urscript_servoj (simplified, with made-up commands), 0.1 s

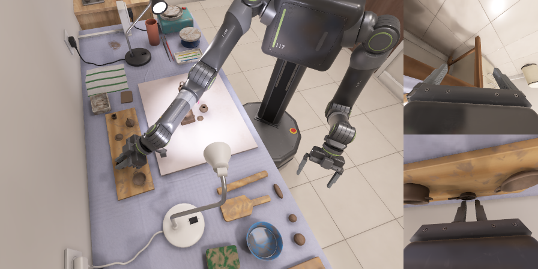R joints 58 16 29 -29 -56 62, 801 -427 787, 51 -60 -61, 76 65 0, 20. L joints 4 6 120 5 -93 4, 483 254 713, 50 0 -87, 0 100 0, 110. Torso joints 599. Camera 1001 3 1558, -49 -23 -84, -45 89 1
right: servoj([1.0143, 0.2828, 0.5146, -0.5077, -0.9804, 1.0857])
right: rq_move(209)
left: servoj([0.0619, 0.1069, 2.0943, 0.0892, -1.6252, 0.0692])
left: rq_move(0)
set_torso([0.599])

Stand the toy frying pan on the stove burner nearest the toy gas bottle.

right: servoj([0.9933, 0.3009, 0.6008, -0.4269, -1.0202, 0.9762])
right: rq_move(193)
